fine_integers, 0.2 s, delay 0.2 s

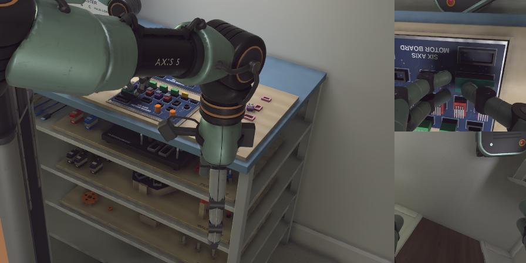R 324 -371 1069, 0 0 -100, 0 100 0, 126, tips 0 -75 146, 12 74 147, -12 74 147. L 137 367 833, 10 -5 -99, -86 50 -11, 11, tips 0 10 140, 12 -18 146, -12 -18 147. Base. Camera 266 -969 1584, 4 83 -55, 100 0 6
32430,-37127,106910,1,31400,60,12610,0,-7489,14559,1151,7363,14674,-1151,7363,14674,13749,36749,83270,-15321,26673,-1498,1068,0,986,14003,1151,-1804,14643,-1151,-1780,14650,0,0,0

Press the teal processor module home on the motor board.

32626,-36995,106926,-1,31428,18,12610,0,-7487,14560,1151,7360,14675,-1152,7360,14675,13930,36760,82886,-15369,26629,-1660,2927,0,2941,14904,1152,-1825,14644,-1152,-1770,14655,16,-4,-4
